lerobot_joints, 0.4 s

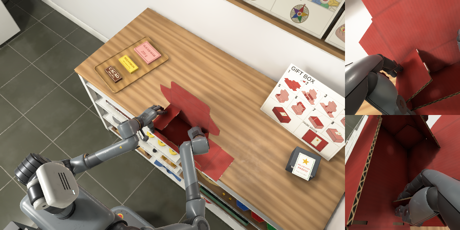R joints 36 36 -46 87 45 -50 -19, 658 -112 841, 26 -16 -95, 52 85 0, 0, tips 17 38 123, 24 51 124, 6 51 123, -13 50 119. L joints 9 14 -30 106 -14 -57 48, 604 95 903, 34 -16 -93, -94 -8 -34, 96, tips 18 12 122, 29 -108 123, 6 -107 125, -18 -107 121. Torso joints 680. Base. Camera 107 -406 2245, 37 30 -88, 59 -81 -3
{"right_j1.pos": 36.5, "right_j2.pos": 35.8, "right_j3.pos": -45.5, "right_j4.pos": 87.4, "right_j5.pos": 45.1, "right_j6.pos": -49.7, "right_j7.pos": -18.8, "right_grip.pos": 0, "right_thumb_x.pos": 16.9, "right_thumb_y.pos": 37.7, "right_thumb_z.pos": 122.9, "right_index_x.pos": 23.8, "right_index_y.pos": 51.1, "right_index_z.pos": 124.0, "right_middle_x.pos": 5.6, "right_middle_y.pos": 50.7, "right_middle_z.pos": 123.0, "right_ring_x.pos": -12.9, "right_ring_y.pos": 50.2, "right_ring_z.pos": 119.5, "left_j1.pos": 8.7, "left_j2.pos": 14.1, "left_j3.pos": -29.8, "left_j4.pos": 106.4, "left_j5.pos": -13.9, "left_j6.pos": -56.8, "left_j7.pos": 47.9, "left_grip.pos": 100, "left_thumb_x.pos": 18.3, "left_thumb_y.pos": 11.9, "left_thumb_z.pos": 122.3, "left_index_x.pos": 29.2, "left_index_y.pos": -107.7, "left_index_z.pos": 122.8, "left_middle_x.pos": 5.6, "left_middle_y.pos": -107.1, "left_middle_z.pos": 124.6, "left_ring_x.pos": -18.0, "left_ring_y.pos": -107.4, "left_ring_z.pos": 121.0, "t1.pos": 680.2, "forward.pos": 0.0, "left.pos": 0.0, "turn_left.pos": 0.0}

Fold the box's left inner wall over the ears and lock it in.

{"right_j1.pos": 36.5, "right_j2.pos": 35.2, "right_j3.pos": -46.3, "right_j4.pos": 85.3, "right_j5.pos": 45.9, "right_j6.pos": -49.4, "right_j7.pos": -19.8, "right_grip.pos": 0, "right_thumb_x.pos": 21.3, "right_thumb_y.pos": 69.7, "right_thumb_z.pos": 107.1, "right_index_x.pos": 22.8, "right_index_y.pos": 32.9, "right_index_z.pos": 114.9, "right_middle_x.pos": 5.6, "right_middle_y.pos": 43.5, "right_middle_z.pos": 119.6, "right_ring_x.pos": -13.0, "right_ring_y.pos": 48.7, "right_ring_z.pos": 118.8, "left_j1.pos": 12.5, "left_j2.pos": 20.8, "left_j3.pos": -30.7, "left_j4.pos": 107.0, "left_j5.pos": -1.8, "left_j6.pos": -59.1, "left_j7.pos": 35.8, "left_grip.pos": 91, "left_thumb_x.pos": 18.1, "left_thumb_y.pos": 10.3, "left_thumb_z.pos": 123.0, "left_index_x.pos": 28.3, "left_index_y.pos": -100.5, "left_index_z.pos": 125.5, "left_middle_x.pos": 5.6, "left_middle_y.pos": -106.4, "left_middle_z.pos": 124.5, "left_ring_x.pos": -18.3, "left_ring_y.pos": -107.3, "left_ring_z.pos": 121.0, "t1.pos": 679.3, "forward.pos": 0.0, "left.pos": 0.0, "turn_left.pos": 0.0}
